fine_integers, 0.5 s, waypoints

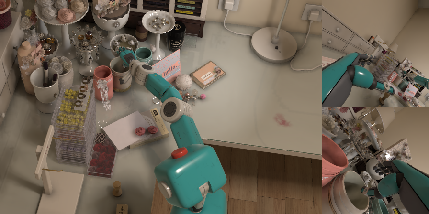R 380 -619 155, 38 -52 -77, 54 -55 64, 42, tips 9 5 82, 13 56 83, 3 57 83, -8 58 81, -18 59 72. L 321 69 181, -18 -97 16, -97 15 -17, 63, tips 10 8 81, 14 -69 82, 3 -70 83, -8 -70 80, -19 -69 68. Camera 143 682 1603, 3 -61 -79, -99 -13 6
37989,-61904,15463,22932,8912,2336,4176,950,505,8182,1340,5649,8266,252,5693,8253,-829,5775,8061,-1804,5869,7214,32115,6929,18124,8807,-12668,12700,6340,994,757,8135,1394,-6941,8211,261,-6972,8271,-830,-7023,8022,-1856,-6865,6761

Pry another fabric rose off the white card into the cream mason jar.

34386,-54883,16709,19158,15567,1643,4202,957,472,8180,1337,5665,8266,256,5663,8257,-826,5791,8061,-1797,5869,7224,32066,6900,17938,8804,-12656,12700,6340,994,757,8135,1394,-6941,8211,261,-6972,8271,-830,-7022,8022,-1857,-6865,6761
